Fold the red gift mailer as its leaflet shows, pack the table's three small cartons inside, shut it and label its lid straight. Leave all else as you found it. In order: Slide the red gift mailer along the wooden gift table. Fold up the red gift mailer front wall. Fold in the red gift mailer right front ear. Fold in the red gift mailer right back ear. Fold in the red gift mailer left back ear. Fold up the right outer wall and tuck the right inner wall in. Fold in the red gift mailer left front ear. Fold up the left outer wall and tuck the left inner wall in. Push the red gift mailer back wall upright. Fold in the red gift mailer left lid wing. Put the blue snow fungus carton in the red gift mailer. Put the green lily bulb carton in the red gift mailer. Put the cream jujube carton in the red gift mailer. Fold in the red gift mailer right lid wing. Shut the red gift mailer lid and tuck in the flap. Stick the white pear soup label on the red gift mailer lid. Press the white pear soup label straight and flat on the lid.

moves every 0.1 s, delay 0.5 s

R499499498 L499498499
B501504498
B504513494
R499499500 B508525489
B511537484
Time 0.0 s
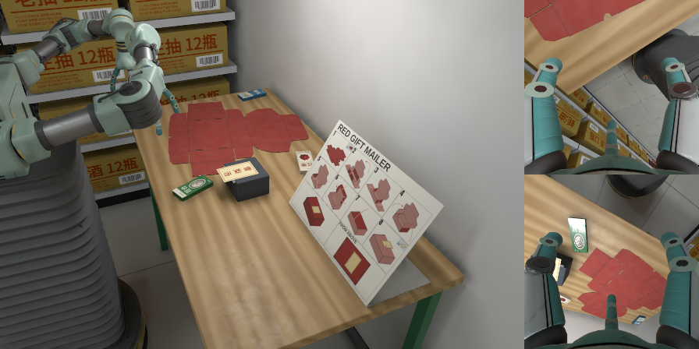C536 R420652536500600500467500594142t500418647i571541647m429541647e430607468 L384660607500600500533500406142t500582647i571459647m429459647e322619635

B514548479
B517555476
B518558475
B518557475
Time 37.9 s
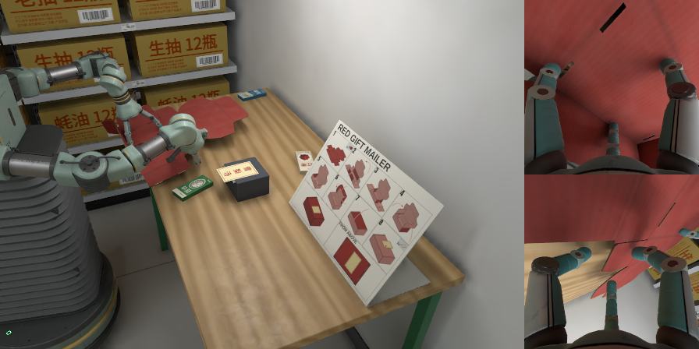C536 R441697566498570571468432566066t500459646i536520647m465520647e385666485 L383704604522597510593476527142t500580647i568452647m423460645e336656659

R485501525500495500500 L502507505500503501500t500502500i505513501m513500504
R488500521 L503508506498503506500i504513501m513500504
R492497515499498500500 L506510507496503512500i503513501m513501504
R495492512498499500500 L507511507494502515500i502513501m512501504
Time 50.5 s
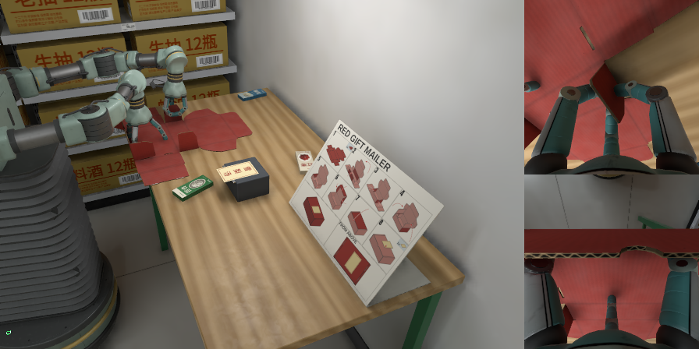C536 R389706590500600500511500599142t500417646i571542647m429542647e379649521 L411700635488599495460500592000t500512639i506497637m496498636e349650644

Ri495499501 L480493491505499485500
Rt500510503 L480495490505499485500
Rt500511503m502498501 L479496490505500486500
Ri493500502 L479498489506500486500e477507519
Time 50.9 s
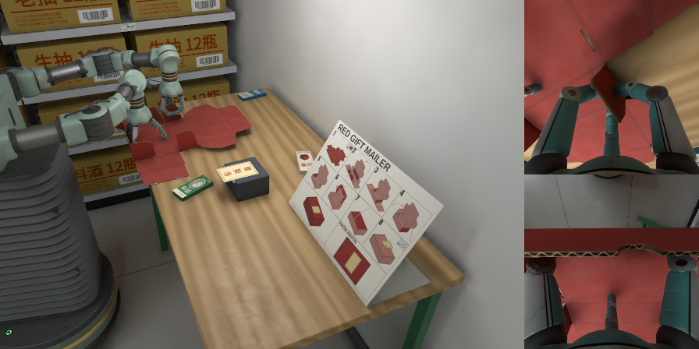C536 R389706591500600500512500599142t500417647i572540647m429541647e379648521 L409698634497600500461499592000t500512640i506498637m495498637e345651650

Rt500512504i493501503 L479501489506500486500i489506492
R500519499 L479503489506500486500
Rt500512504i492501503m502497502 L479506490505500486500
Rt500512504 L479507490505500487500e481507513
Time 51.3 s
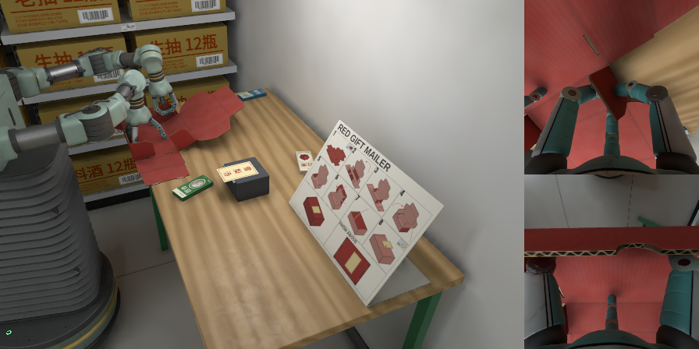C536 R389706591500600500511500599142t500416646i573539646m430541646e379648521 L404696633514599507460499592000t500513640i506498638m495498637e336654659

Ri492501503 L480509491506500486500e482503512
Rt500513504i492501503 L481511491506500486500t500484493i481510488m518509490e483498512
Ri491501503 L482513491506500486500t500480492i480511487m520510489e486501509
L485512492504500489500t500480491i479511486m520511488e489503507
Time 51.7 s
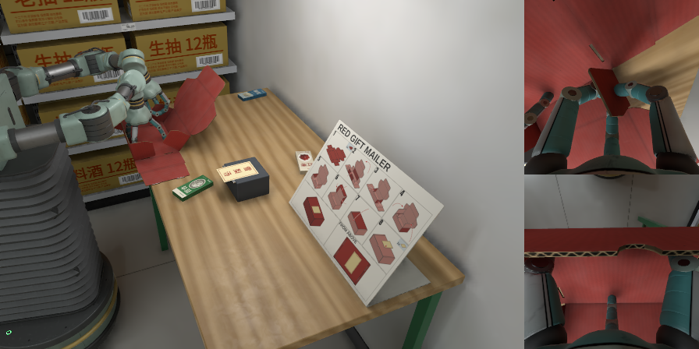C536 R389706591500600500510500599142t500417646i573540646m430542646e379648521 L400695630529595513460499592000t500512640i506497638m495498637e329656664

L490510495t500478489i477513483m522512485
Lt500477487i476514481m523513483
Lm523513482
Li476515479
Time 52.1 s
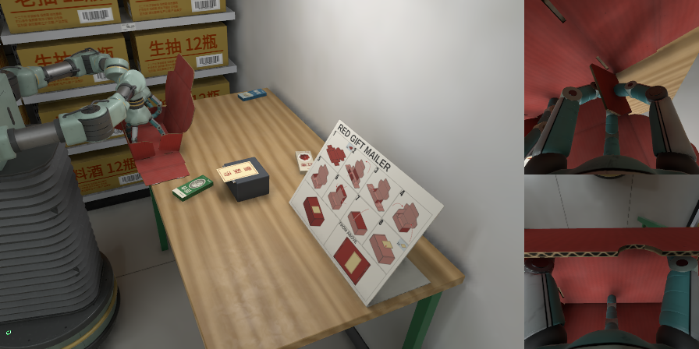C536 R388706591500600500510500600142t500417646i572540646m429541647e379648521 L395697628544588520460499591000t500512640i506497638m495498637e324657668

Rt500513505m503496502 Lt500477485
Ri491501503 Lt500479487i478514481m521513483
Rt500514505 L498507499497500508500t500483490i482511486m517510488
Ri490501502 L496509499494500514500t500486492i485510489m514509491
